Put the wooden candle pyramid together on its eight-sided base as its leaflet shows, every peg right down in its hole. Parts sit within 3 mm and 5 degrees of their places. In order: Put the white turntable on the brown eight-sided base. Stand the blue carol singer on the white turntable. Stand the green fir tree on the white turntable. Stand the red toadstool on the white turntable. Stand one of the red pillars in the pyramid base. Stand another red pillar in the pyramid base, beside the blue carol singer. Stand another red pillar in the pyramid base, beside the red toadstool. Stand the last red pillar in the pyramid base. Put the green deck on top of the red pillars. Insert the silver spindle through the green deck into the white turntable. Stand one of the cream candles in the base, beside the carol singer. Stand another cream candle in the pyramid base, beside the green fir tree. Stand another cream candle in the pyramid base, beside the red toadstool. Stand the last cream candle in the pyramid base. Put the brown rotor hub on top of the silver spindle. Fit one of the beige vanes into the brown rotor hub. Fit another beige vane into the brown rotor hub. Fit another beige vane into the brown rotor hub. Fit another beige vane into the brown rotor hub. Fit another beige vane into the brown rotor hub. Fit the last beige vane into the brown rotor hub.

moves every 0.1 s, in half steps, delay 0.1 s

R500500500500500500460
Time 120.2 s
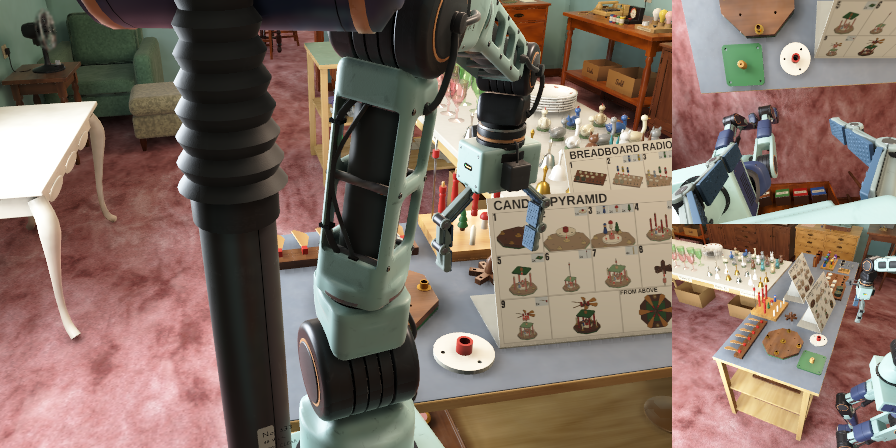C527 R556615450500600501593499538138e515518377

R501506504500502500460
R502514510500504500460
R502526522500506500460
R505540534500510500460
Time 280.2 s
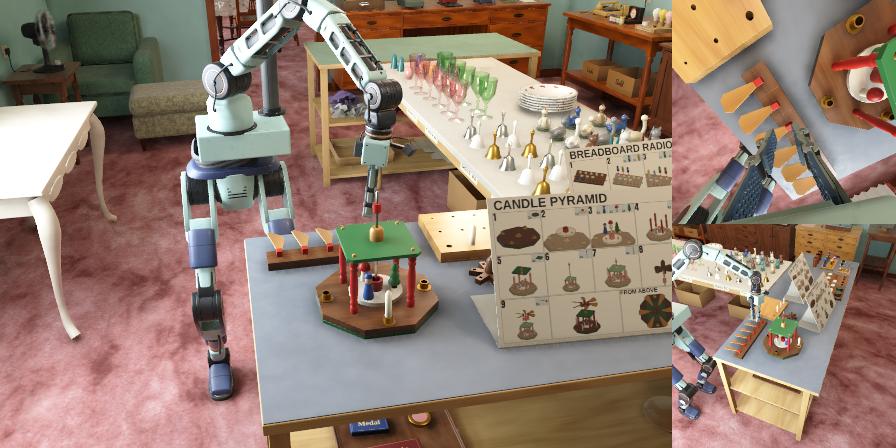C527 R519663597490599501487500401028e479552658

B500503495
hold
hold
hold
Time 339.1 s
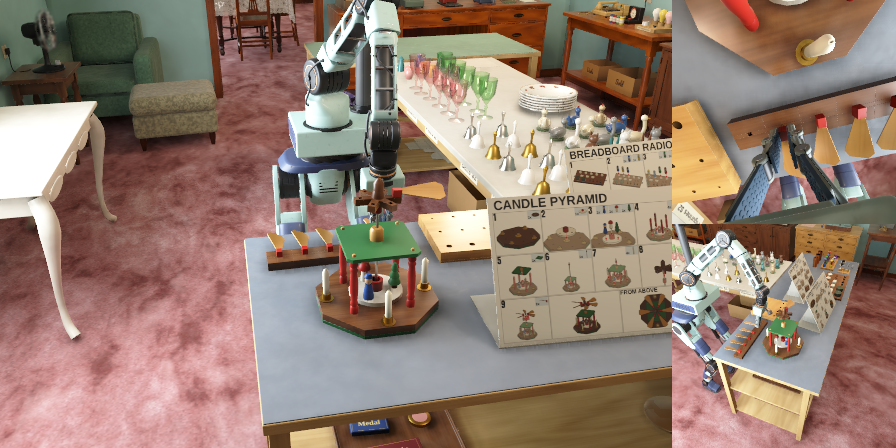C527 R526682598499598518402502481013e525548644

hold
R500500500
hold
R500496500
R499482498500498500500
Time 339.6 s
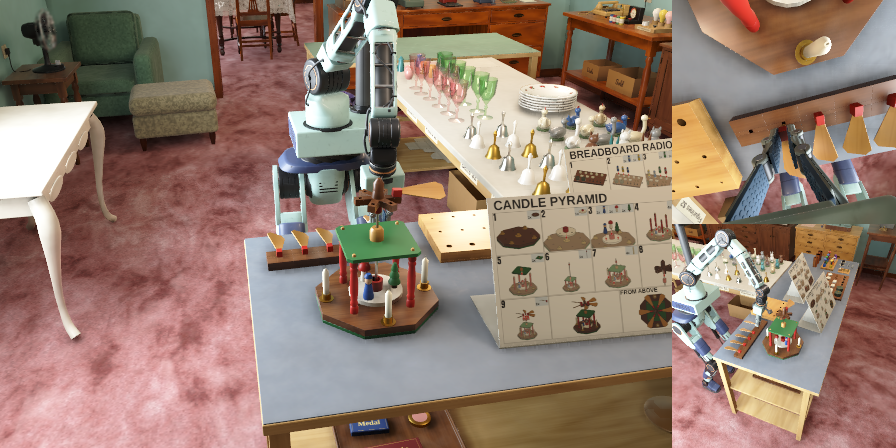C527 R525681598499598519402502481013e524548644

R498464496500494500500
R497442493500490500500
R494424485500486500500
R490408476500478500500
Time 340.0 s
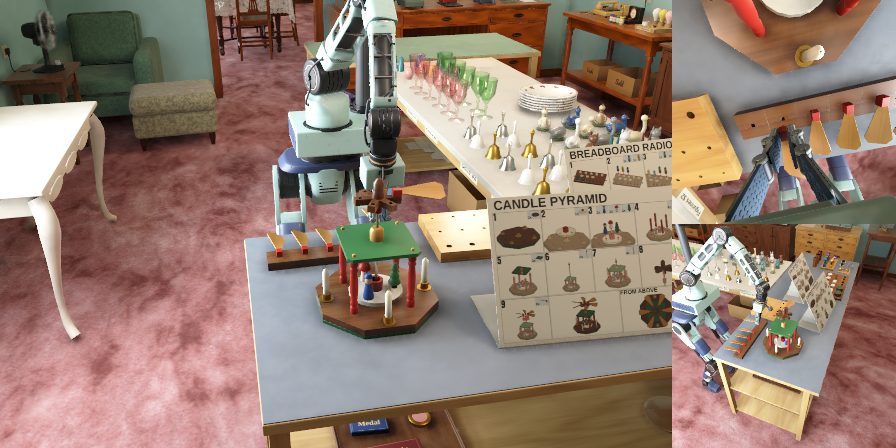C527 R525673597498598518403502477013e522544648

R487402466501470502500
R488404457503462501500
R488406448503454501500
R490410441500446500500e494500496
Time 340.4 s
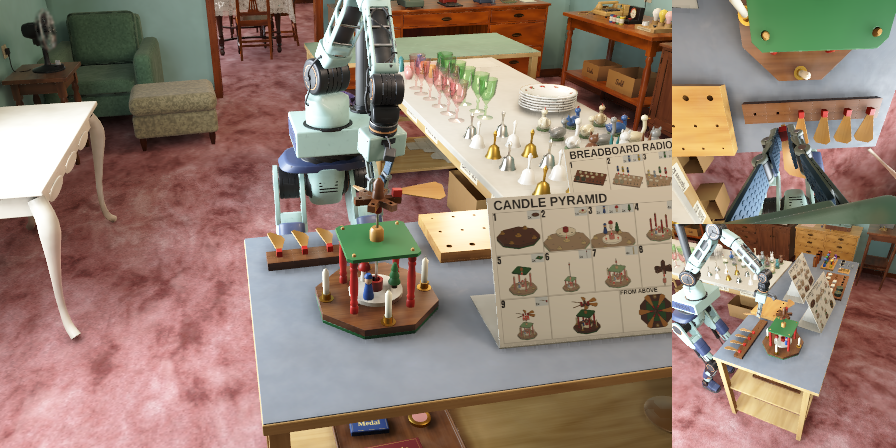C527 R523652591494598517410502456013e518538653

R491416440500438500500
R493420440501434502500
R492430442501434502500
R491438445500434500500
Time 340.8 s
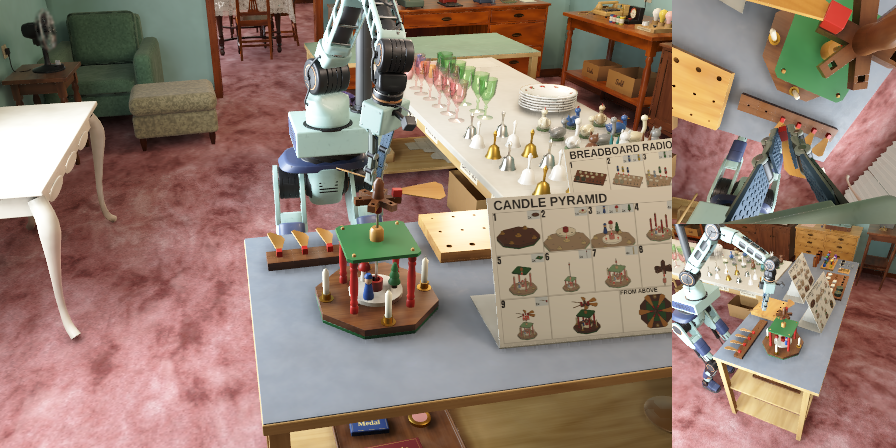C527 R520632578486598513438502422013e516538651

R494440446498432501500
R495446448498432501500
R495452450498432501500
R495458450500434500500
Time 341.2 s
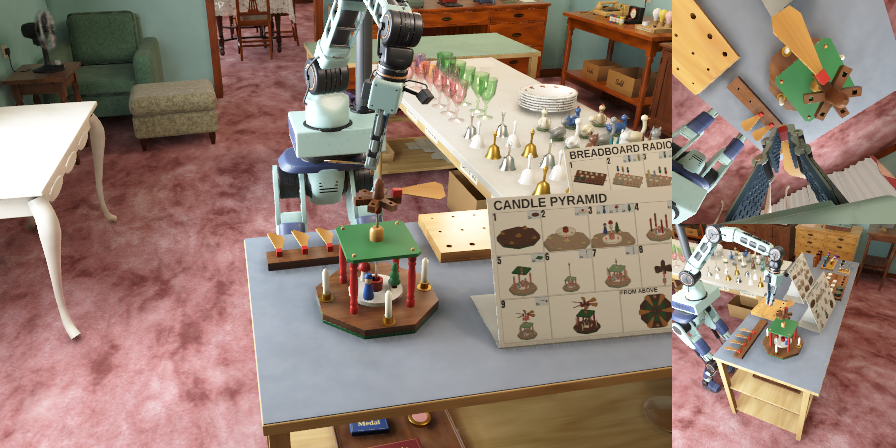C527 R519619566481598504484501401013e514540648

R496460451500434500500
R495466450497432499500
R495472450497432499500
R496478447497434499500
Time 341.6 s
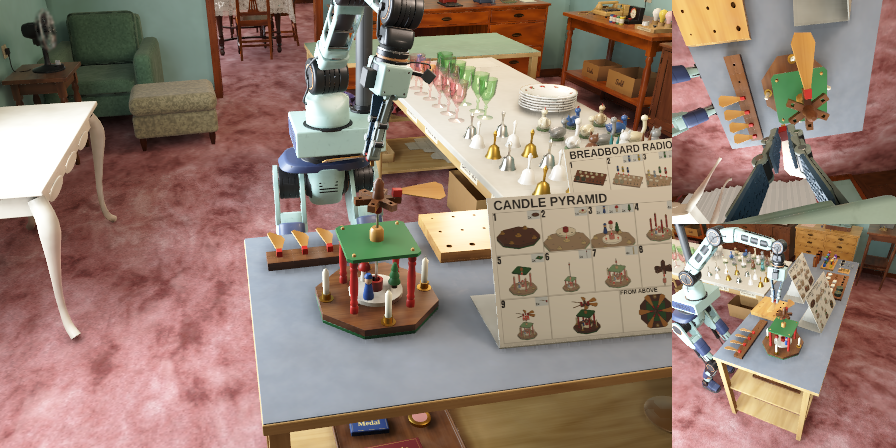C527 R518610555481598494535501406013e511542645

R498486444497434499500
R497502443497434499500
R498518444497436499500
R499540452498446501500
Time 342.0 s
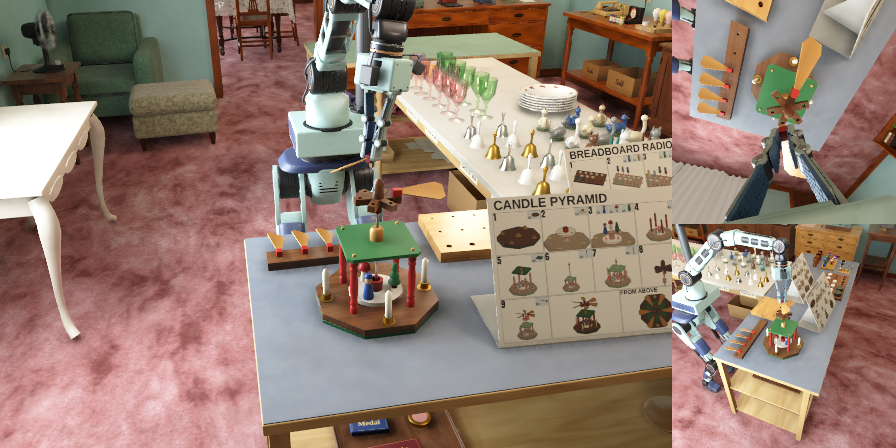C527 R517607544487598485576500435013e507546639

R499556463498458501500
R502554480499472498500
R499540494499486498500
R500522500497494499500
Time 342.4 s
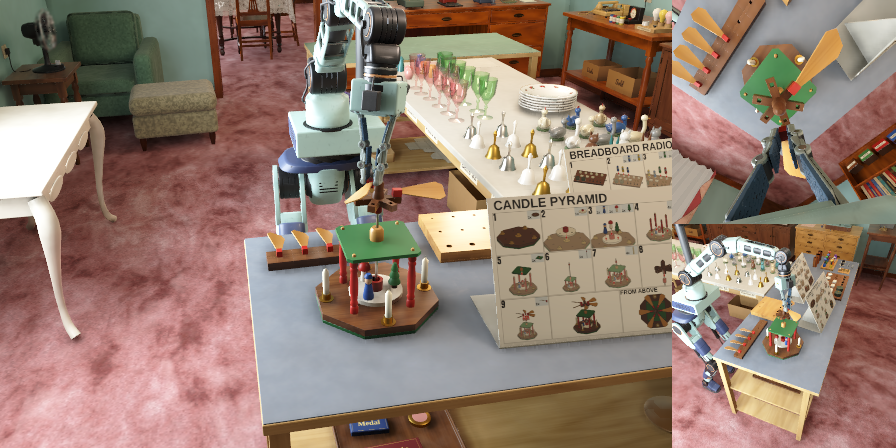C527 R517617535492598481593500463013e504551634

R500508500
hold
hold
hold
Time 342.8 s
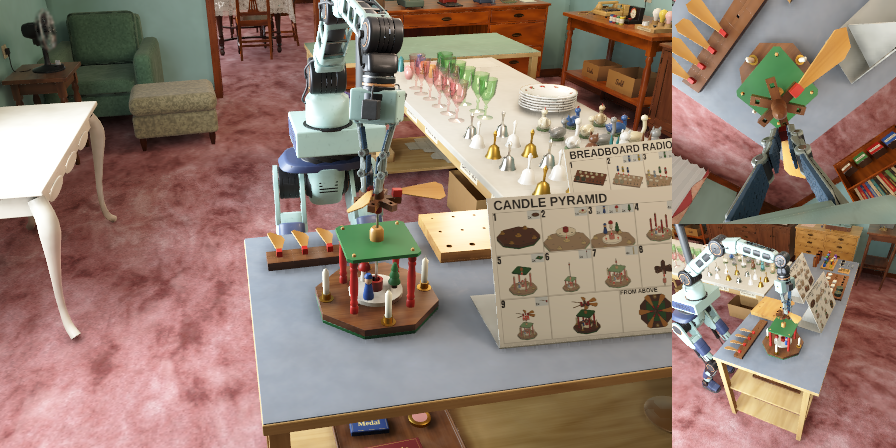C527 R517620535493598480594500465013e503550635

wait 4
R502502499501498502500
R505504496502496505500
R507506495503496507500
R505510498502498505500
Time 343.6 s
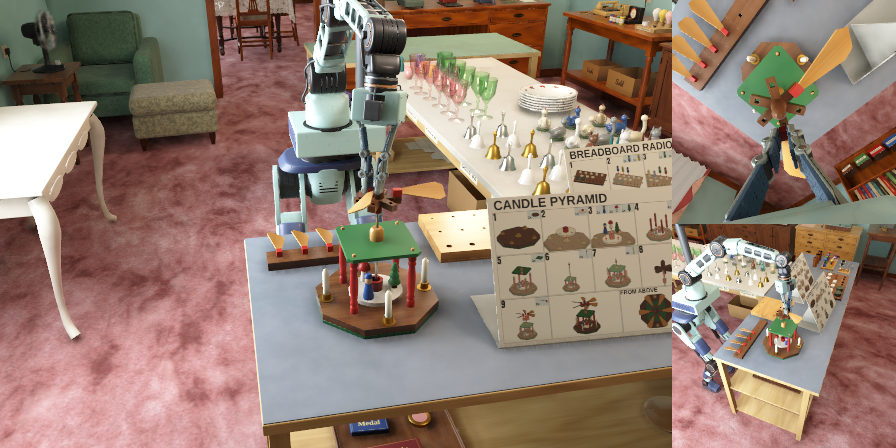C527 R517621535491598481594502467013e504551634

R502512499
R500510500
R500510500
R500512500
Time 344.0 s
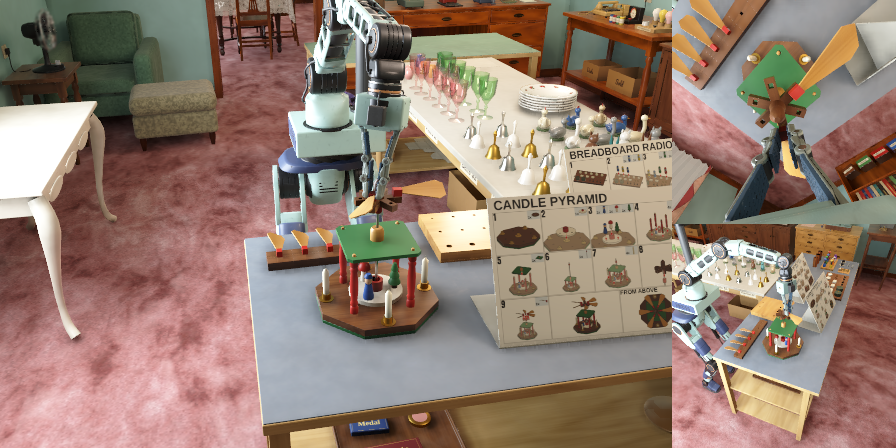C527 R518623534489598481595504468013e505553633

R500512500
R500512500
R500510500
R500508500
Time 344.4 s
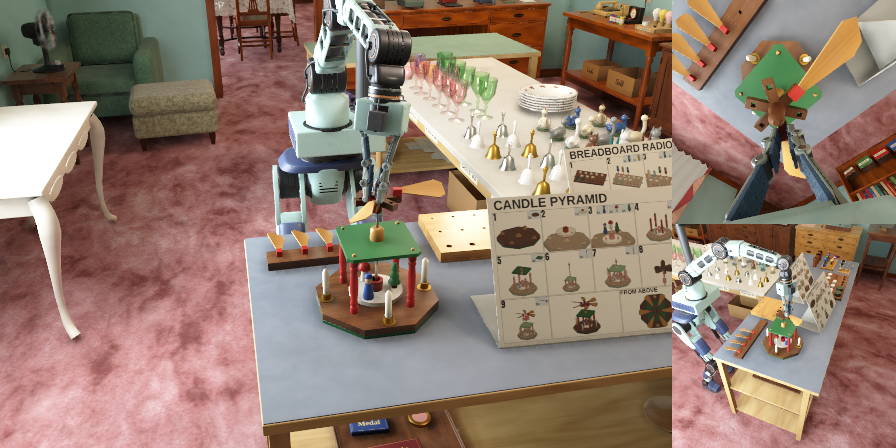C527 R518626534489598481595504468013e505553632

hold
hold
R500506500500498500510
R500506500500498500507
hold
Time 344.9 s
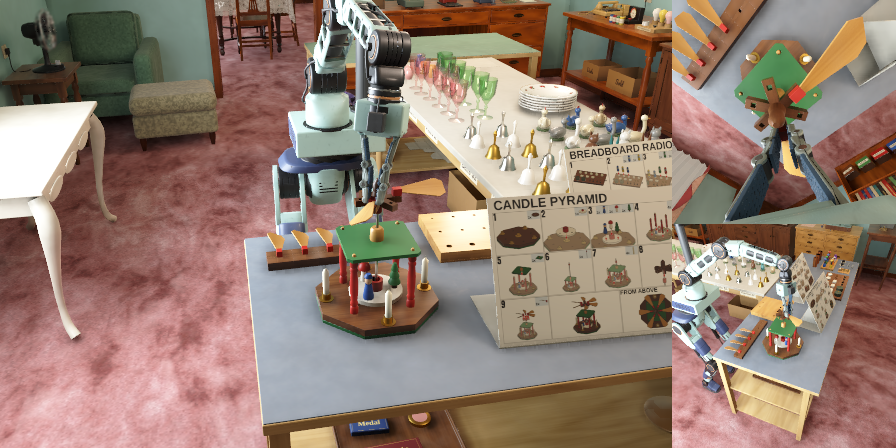C527 R518626534490598481595504468017e505553633

hold
R500492500
R500480500
R499468503500504500500
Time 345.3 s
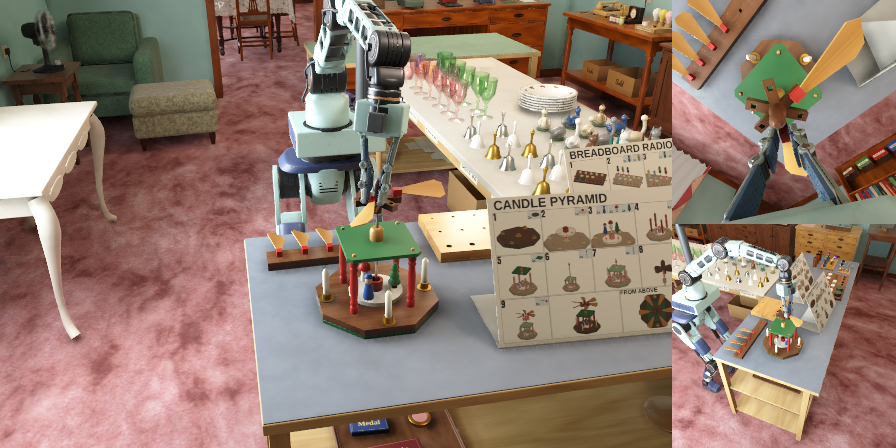C527 R518626534490598481595504468020e505553633

R499456507502506499500
R500448524502516499504e511482515
R496444550502532499500
R494454570504546498500
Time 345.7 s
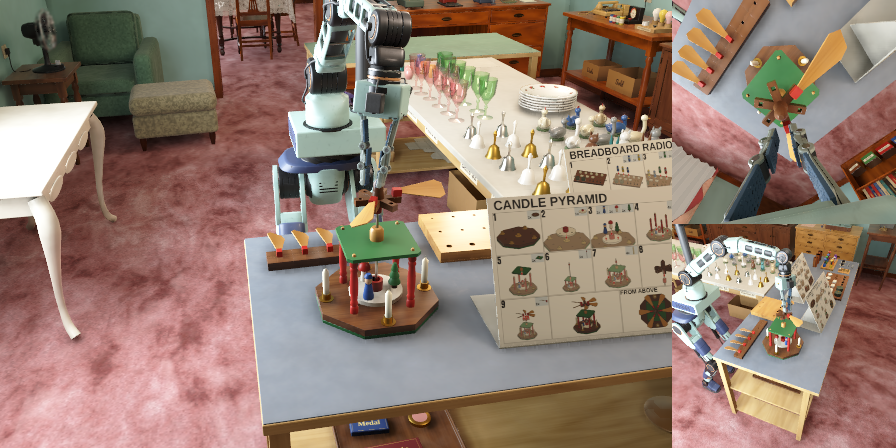C527 R517617537489598483593504462021e506551634

R492474578505558498500
R492496576507564497500
R494510570505566496500
R495522563504566494500
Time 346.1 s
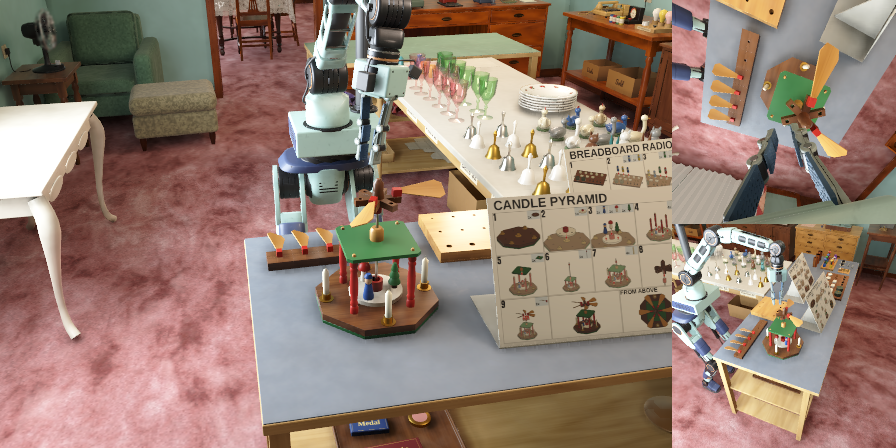C527 R516611555486599492565503424024e507540645

R496532561504566494500
R495542554504566494500
R496548552502568495500
R497554549502568495500
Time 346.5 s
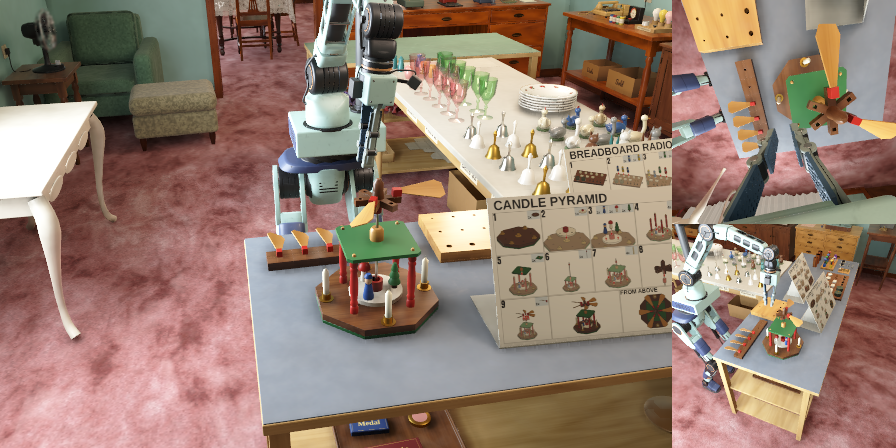C527 R515619567489599500520502402024e507535652

R496558545500566496500
R495564544500566496500
R497568543498566495500
R497570543498566495500
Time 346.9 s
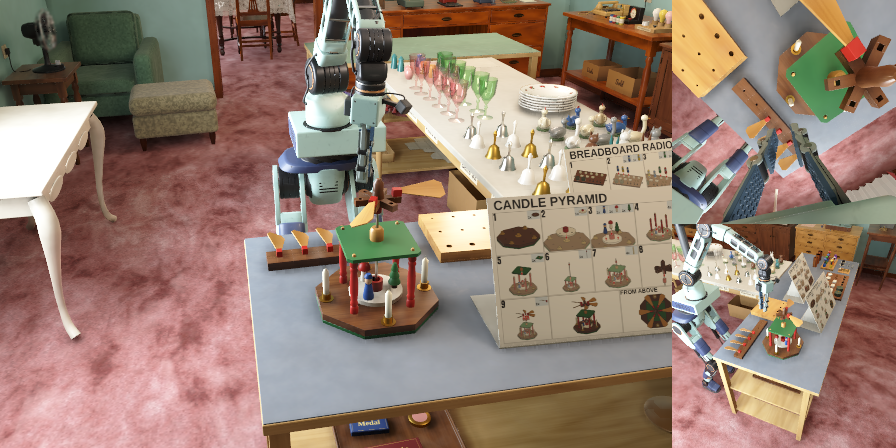C527 R514633577494600504470502405024e507533656

R497570543496566495500
R494570542497566497500e514496511
R493574544495566498500
R491578545495564498500
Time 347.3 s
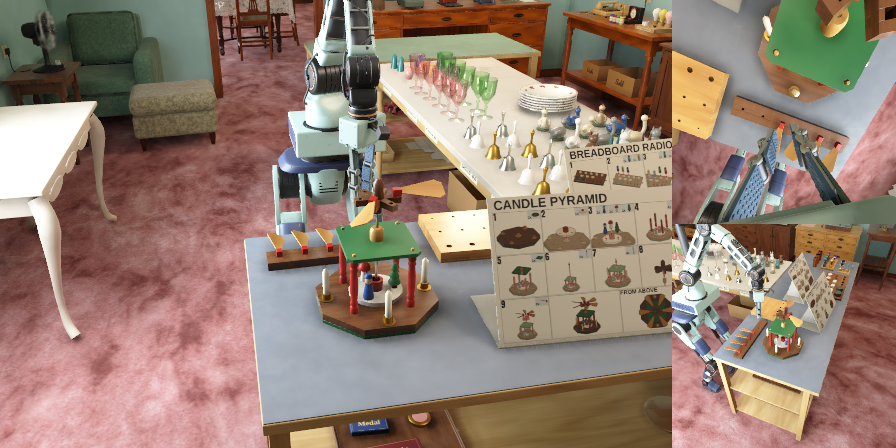C527 R513649587499600502427501431024e509531658

R485582546495564498500
R484584538495556498500
R487582525496542500500
R490570513498528501500
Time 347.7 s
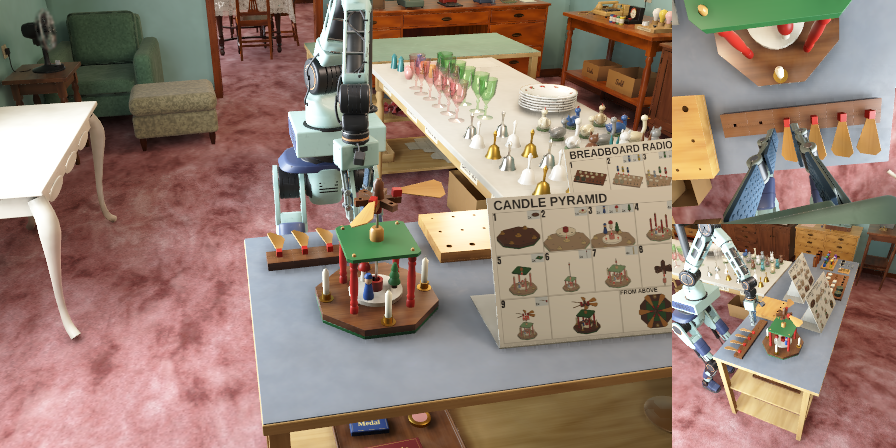C527 R511668595501600498405501470024e512533657

R495552504498516501500
R498532501498508501500
R501514502500504500500
hold
